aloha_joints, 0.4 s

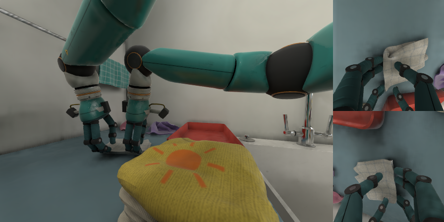R joints 99 26 -62 87 65 -91 -92, 538 66 37, 30 9 -95, -94 18 -28, 25, tips 0 -21 146, 12 20 147, -12 20 147. L joints 139 -22 133 104 -80 -76 115, 548 161 35, 24 -18 -95, 95 -15 27, 24, tips 0 21 145, 12 -20 147, -12 -20 147. Torso joints 432. Base. Head -3 3. Camera 194 -5 156, 100 -5 -5, -5 -100 0
[2.431, -0.377, 2.314, 1.818, -1.392, -1.330, 2.010, 0.19, 0.000, 0.021, 0.145, 0.012, -0.020, 0.147, -0.012, -0.020, 0.147, 1.727, 0.457, -1.085, 1.526, 1.136, -1.583, -1.602, 0.19, 0.000, -0.021, 0.146, 0.012, 0.020, 0.147, -0.012, 0.020, 0.147, 0.432, 0.000, 0.000, 0.000, -0.051, 0.050]

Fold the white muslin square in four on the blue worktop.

[2.430, -0.296, 2.230, 1.623, -1.603, -1.450, 2.021, 0.32, 0.000, 0.029, 0.145, 0.012, -0.028, 0.147, -0.012, -0.028, 0.147, 1.791, 0.478, -1.010, 1.477, 1.249, -1.689, -1.568, 0.32, 0.000, -0.029, 0.146, 0.012, 0.028, 0.147, -0.012, 0.028, 0.146, 0.432, 0.000, 0.000, 0.000, -0.049, 0.051]
